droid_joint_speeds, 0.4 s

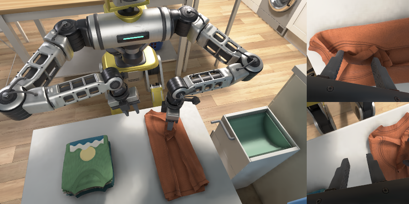R joints 79 37 -92 138 -105 77 -73, 258 -50 787, 0 24 -97, 9 97 24, 34. L joints 71 40 -88 126 72 -88 -24, 316 101 745, 0 -4 -100, 94 -35 2, 56. Torso joints 283. Base. Camera 727 -79 1439, -60 15 -79, 24 97 1

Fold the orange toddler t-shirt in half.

[0.00, 0.00, 0.00, 0.00, 0.00, 0.00, 0.00, 0.69, 0.11, 0.04, 0.07, 0.09, 0.16, -0.08, -0.25, 0.49, 0.000, 0.000, 0.000, 0.000]
